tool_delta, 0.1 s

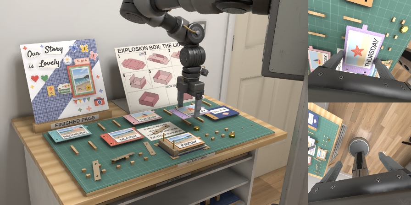R 605 130 1012, 0 100 0, 95 0 -30, 110. L 148 510 1237, 0 100 0, 54 0 -84, 93. Base. Camera 1448, 1 37 93, 100 -3 0

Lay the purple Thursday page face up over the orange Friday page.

R500500500 L459538500499500500494 B500500500
